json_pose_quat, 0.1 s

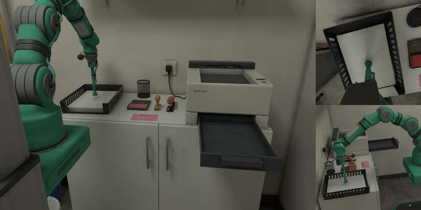R 689 81 849, 0 0 -100, -3 -100 0, 40. Camera -534 -460 1266, 93 14 -35, 14 -99 0
{"arm": {"position": [0.689, 0.081, 0.849], "rotation": [0.002, 1.000, -0.013, -0.001], "gripper": 0.040}}

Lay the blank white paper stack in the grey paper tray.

{"arm": {"position": [0.689, 0.082, 0.835], "rotation": [0.001, 1.000, -0.013, 0.001], "gripper": 0.000}}
